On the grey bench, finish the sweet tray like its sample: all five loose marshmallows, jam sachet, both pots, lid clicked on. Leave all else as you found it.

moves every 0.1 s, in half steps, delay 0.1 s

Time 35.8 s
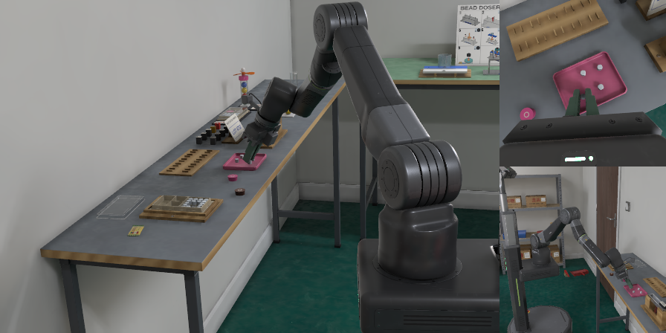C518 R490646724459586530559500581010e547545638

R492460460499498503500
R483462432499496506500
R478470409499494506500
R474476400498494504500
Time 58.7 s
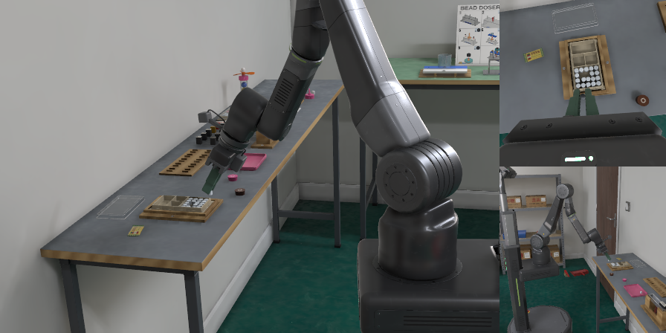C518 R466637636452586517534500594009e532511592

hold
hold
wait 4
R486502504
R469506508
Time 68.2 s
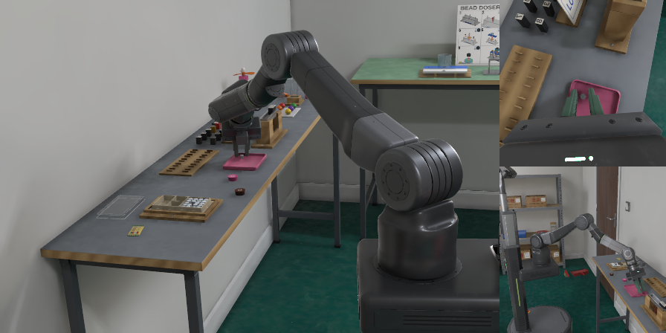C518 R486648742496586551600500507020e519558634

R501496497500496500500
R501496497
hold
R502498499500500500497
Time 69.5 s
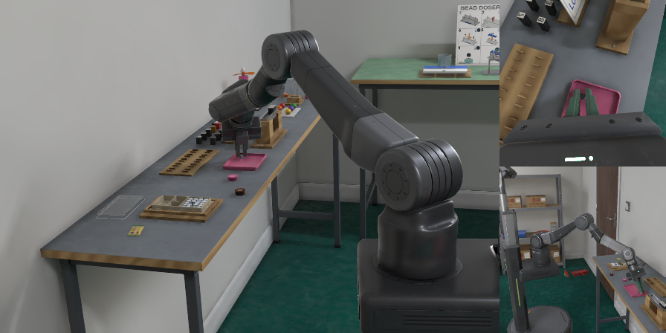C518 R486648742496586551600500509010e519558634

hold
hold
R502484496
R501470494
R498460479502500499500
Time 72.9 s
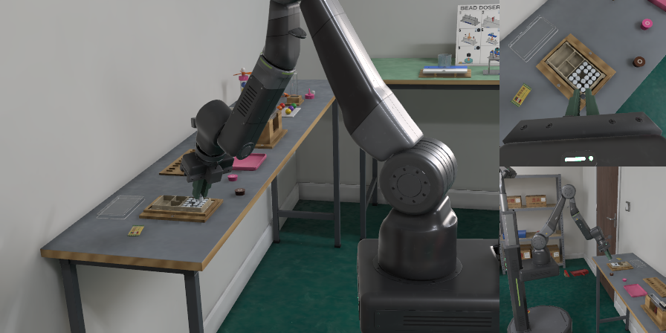C518 R462638633474586544586500551010e519512579

hold
R493502512
R484506527
R479512538
R476512540
R480510535
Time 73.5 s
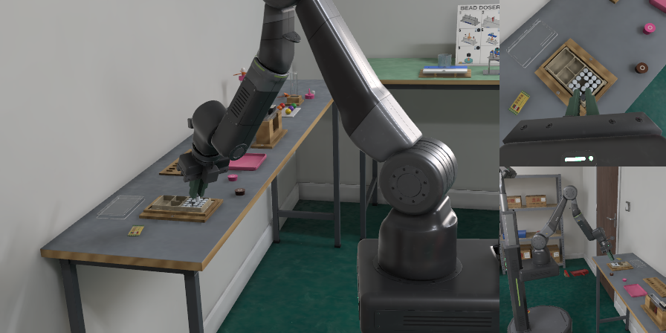C518 R459640639474586544586500551010e516515582

R486508526
R493508514
R498510504
R501510497
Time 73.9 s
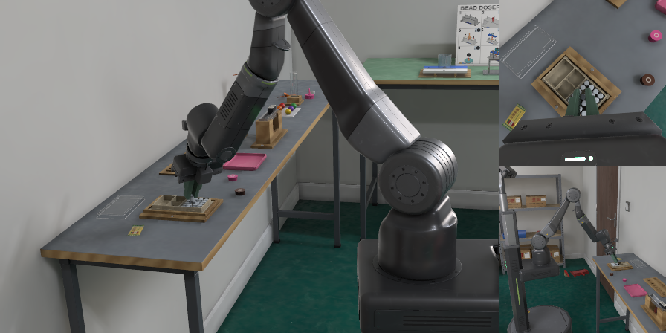C518 R455642645474586544586500551010e512519585

R502510496
R502506499
hold
hold
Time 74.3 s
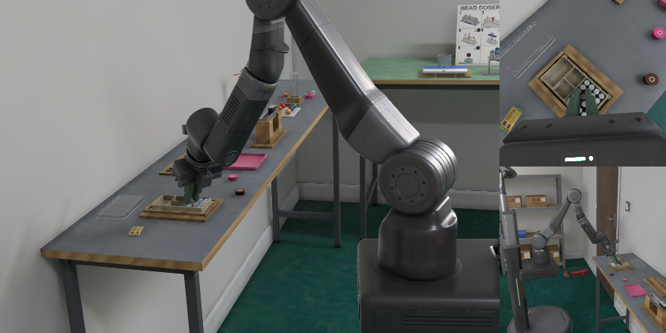C518 R455645645474586544586499551010e512520587

hold
hold
R501498497500500500505
hold
hold
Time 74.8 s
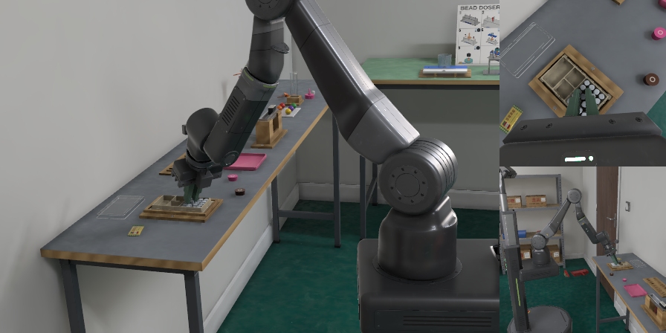C518 R455645645474586544586500551010e511520587

hold
R502496499
R502484499
R501472497501502502500
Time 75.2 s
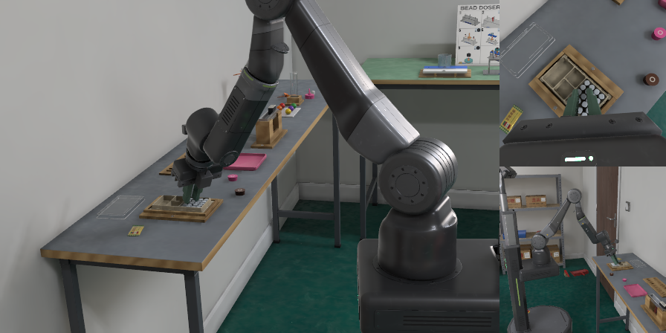C518 R455644645474586544586500551015e511520587

R491466487500508500500
R477464477499516498500
R462470461496524498500
R452478450491532497500
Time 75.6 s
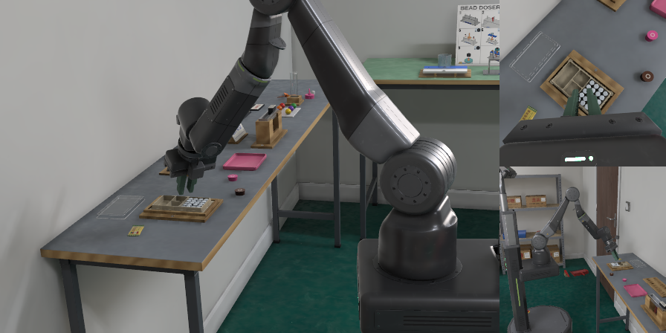C518 R452637642478586546590500544015e512517581

R448486448486534497500
R451490448483532499500
R456492452480530499500
R458494456477528498500
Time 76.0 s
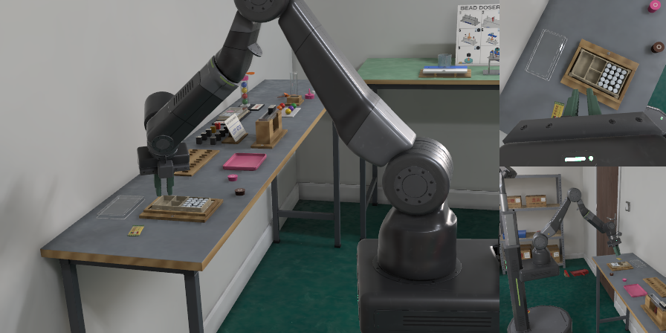C518 R440634630490591539598502520015e506519573

R458496458473526499500
R462498461473524499500
R463502462473520499500
R466504463470518498500
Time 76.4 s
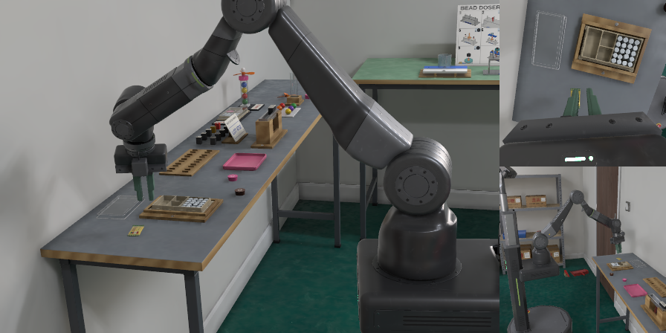C518 R431634621497597522600503501015e500524572

R474510472473516499500
R483516482479512497500
R493520493489506498500
R500522500496502501500
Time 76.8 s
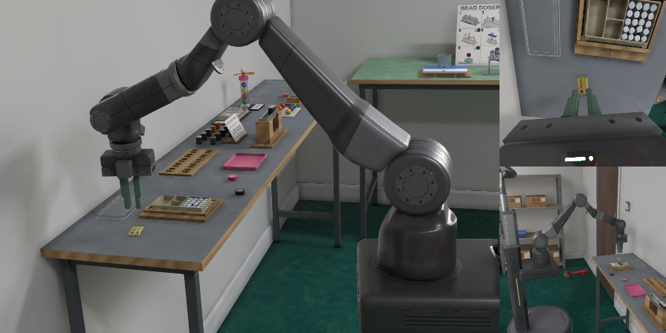C518 R426637616500600505599500490015e495529574

R503514501
R504504499500500500500
R502498499
hold
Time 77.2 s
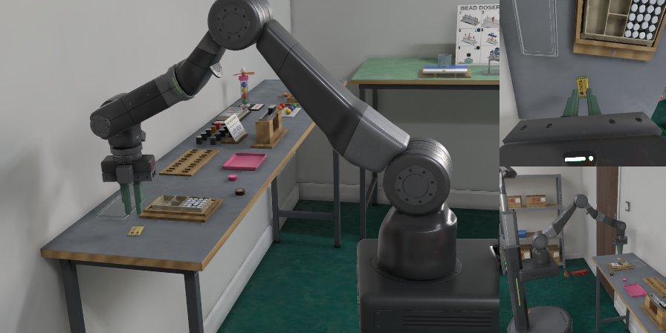C518 R426640616500600504599500490015e494531575

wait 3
R501510494500500500527
R501520490
R499526488
R500526493
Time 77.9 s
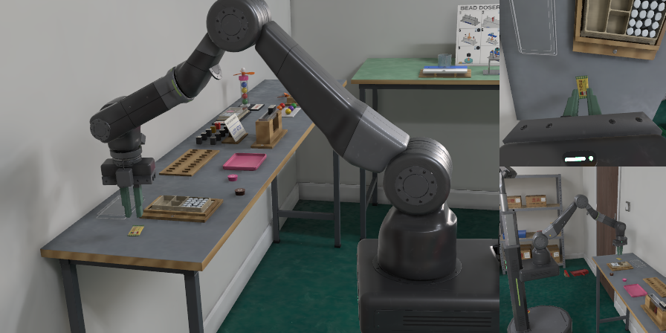C518 R426642615500600503599500489015e493532575

R502526496
R502526499500498500500
R502524499
R503518501
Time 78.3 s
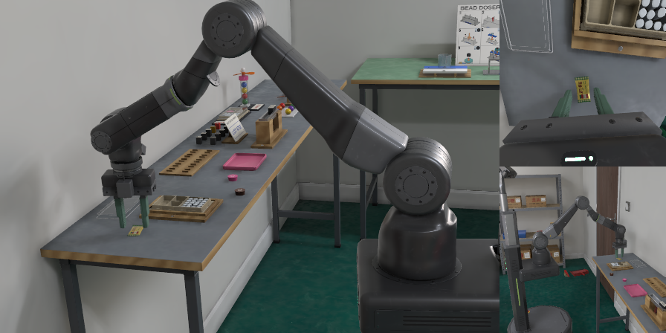C518 R426648615501600503600500490042e490535575

R503510501
R502502499
hold
hold
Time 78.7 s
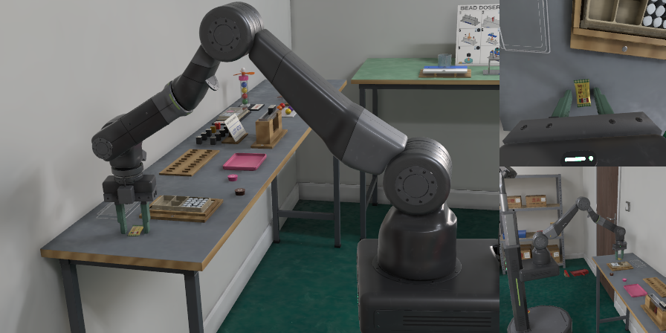C518 R426651615500600503600500490042e489536576

hold
R502498499500502500481
R502498499500506500500
hold
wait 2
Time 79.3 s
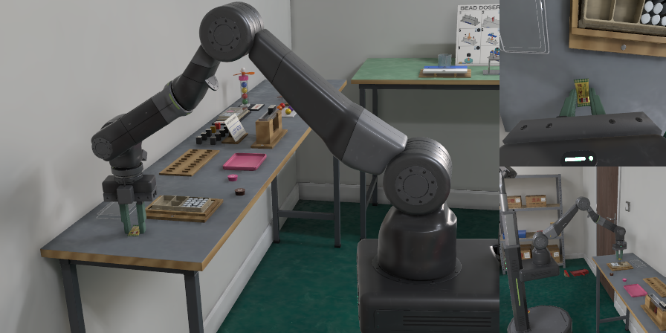C518 R426651615501600503599500488023e489536576

R502486499
R503472501
R503460505501500502500
R507454514502502503500
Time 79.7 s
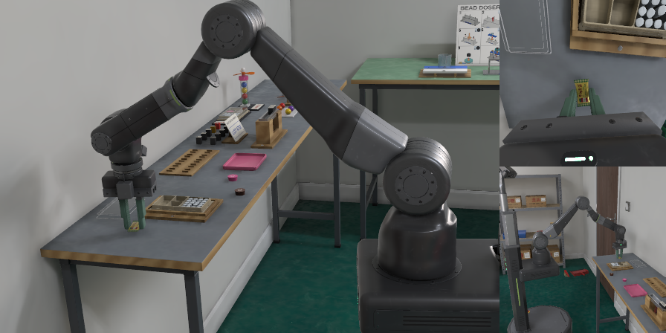C518 R426647615501600503599500488023e490535575

R518458541501506502500
R529468569500510500500
R534476588500514500500
R535482589500514500500
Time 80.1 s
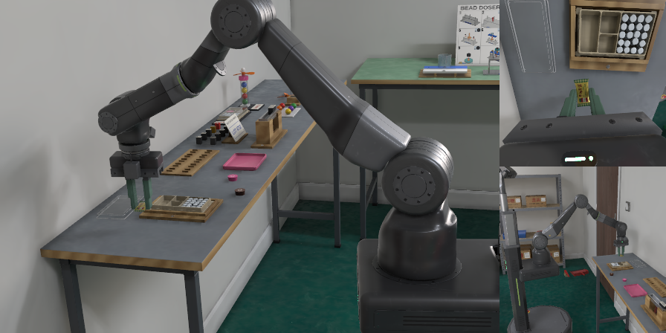C518 R430640626500600504598501482023e495531579

R535490585500514500500
R533496579500512500500
R527506562500510500500
R519516543499506498500
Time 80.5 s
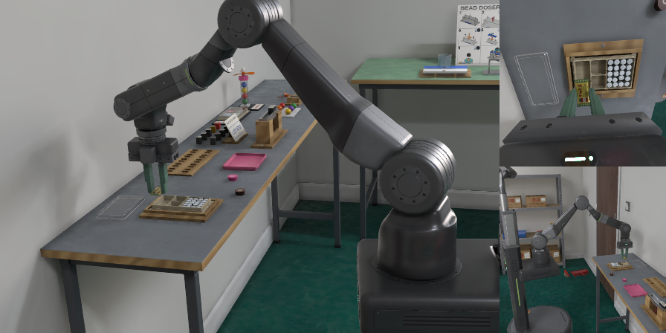C518 R437638645500600504596501473023e498533589

R511522519
R503520505
R502510499
hold
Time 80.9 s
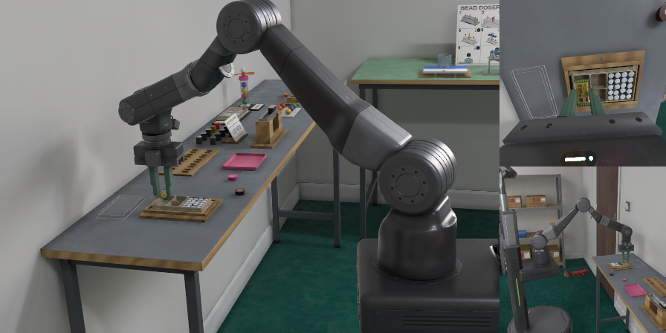C518 R439643649501600503596500471023e497536593

hold
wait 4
R502502496
R502508496502496499500
R503510498
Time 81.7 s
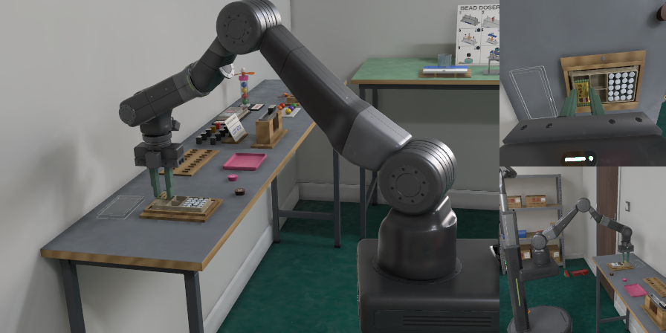C518 R439643649501600503596500471023e497536594

R502510499500498500500
hold
hold
hold
